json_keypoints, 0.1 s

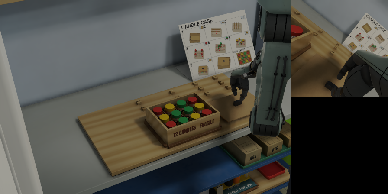R 445 -384 908, 0 0 -100, 96 -28 0, 14, tips 20 33 149, 21 79 150, 8 52 90, -13 48 80. Base. Camera -394 895 1860, 64 -55 -54, -68 -74 -5
{"arm": {"points": [445.4, -384.6, 1028.3, 429.1, -379.5, 908.3, 461.3, -389.1, 908.2], "thumb": [19.7, 33.0, 149.1], "index": [20.7, 79.1, 149.8], "middle": [8.1, 52.2, 89.9], "ring": [-13.3, 48.4, 80.1]}, "base": [0.0, 0.0, 0.000]}

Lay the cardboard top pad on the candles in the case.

{"arm": {"points": [444.4, -384.4, 1024.1, 429.2, -379.8, 904.2, 459.3, -388.7, 904.1], "thumb": [19.7, 36.0, 148.1], "index": [20.6, 77.1, 149.8], "ring": [-13.3, 48.4, 79.6]}, "base": [0.2, 0.0, 0.000]}
